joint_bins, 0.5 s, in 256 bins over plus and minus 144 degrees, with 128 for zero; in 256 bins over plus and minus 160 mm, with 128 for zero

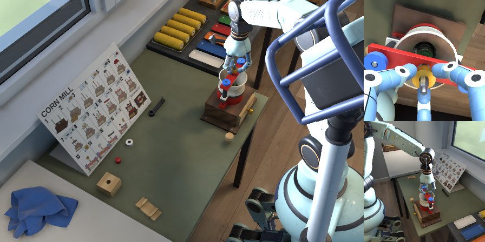R joints 32 6 105 7 61 71, 359 -215 233, 0 1 -100, -26 -97 -1, 23, tips 0 -19 146, 17 10 146, -18 10 146. Torso joints 188. Base. Camera 20 762 1190, 31 -54 -78, -86 -50 0

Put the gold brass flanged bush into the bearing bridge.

128 129 129 128 126 128 39 128 117 132 141 135 134 115 135 134 128 128 128 128
